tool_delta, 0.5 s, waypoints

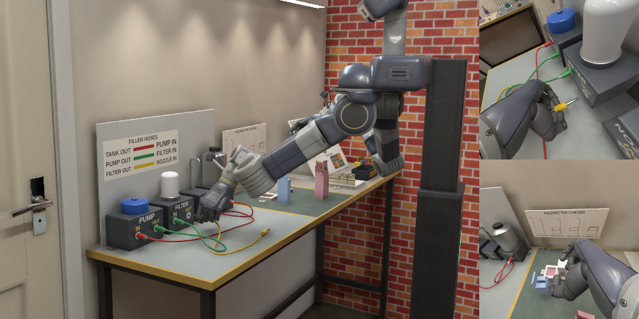R 225 305 2042, -43 76 -48, -75 0 67, 19, tips 17 23 106, 17 71 108, 6 43 74, -10 40 66, -21 39 60. L -104 506 1640, -19 93 30, 57 -14 81, 4, tips 18 -33 105, 18 -58 108, 6 -45 64, -10 -42 57, -22 -41 52. Base. Camera 534, 0 18 98, 100 -1 0

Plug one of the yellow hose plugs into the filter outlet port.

R500500500500500500501t500500501i500500500m500500499r500501500l500500500 L518499506502497494496t500499499i501505497m500500500r500501500l501501500 B500500500
